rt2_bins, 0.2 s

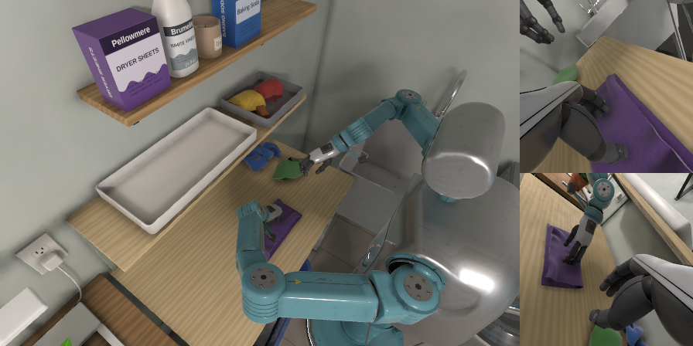R 444 -104 1013, 17 5 -98, 65 74 16, 35, tips 15 22 124, 21 72 126, 4 72 126. L 478 106 881, 0 0 -100, 4 100 0, 59, tips 15 -10 124, 21 -84 125, 4 -84 125. Base. Camera 229 590 1787, 36 -56 -75, -82 -57 3

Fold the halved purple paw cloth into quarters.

0 128 128 128 128 128 128 163 128 128 128 128 128 128 128 128 128 128 128 126 128 128 128 100 128 127 128 128 129 128 128 129 128 128 128 128
